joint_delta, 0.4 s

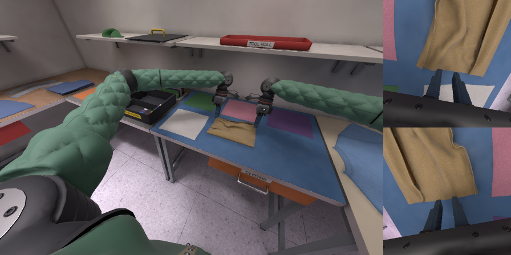R joints 92 30 -96 90 104 -92 -29, 794 -69 810, -27 1 -96, 96 -3 -27, 20. L joints 91 37 -95 93 102 -95 -37, 791 156 812, -27 1 -96, -96 4 27, 21. Torso joints 504. Base. Camera 142 35 1271, 69 31 -66, 41 -91 0

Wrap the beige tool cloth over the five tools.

R514497486503389572507503 L506504498513394584510500 B500500500
